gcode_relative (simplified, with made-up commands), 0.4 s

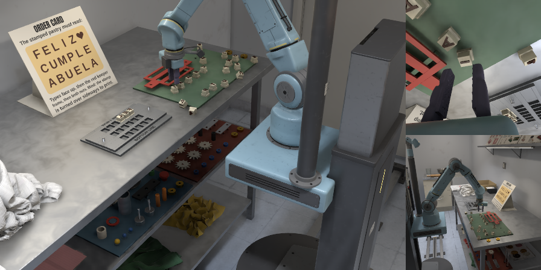R 508 -5 911, -1 0 -100, -91 42 1, 27. Base. Camera -457 1304 1739, 46 -70 -55, -84 -54 -1

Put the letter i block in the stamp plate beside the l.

G91 G1 X-1.1 Y-0.1 Z-6.1
